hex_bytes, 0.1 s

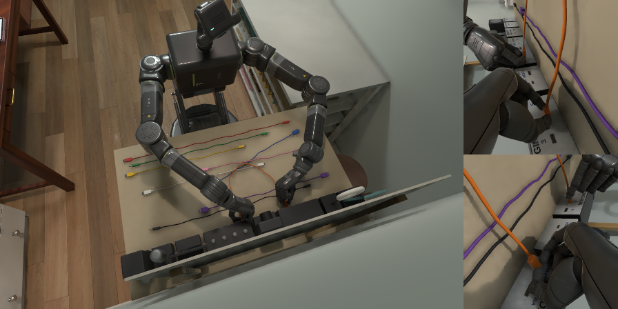R 98 966 176, 9 81 -58, 95 11 31, 2, tips 19 35 107, 19 57 108, 6 45 63, -11 44 56, -22 42 51. L 272 959 252, 13 63 -77, 98 1 18, 1, tips 16 -36 123, 15 -61 125, 6 -45 63, -10 -43 56, -22 -42 51. Base. Camera 997, 5 90 43, 100 -6 0

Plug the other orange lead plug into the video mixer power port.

7F380080A8007C97F0FFF800800800800800800800800800800800800800800800800800800800800800FF5800800800800800800800800800800800800800800800800800800
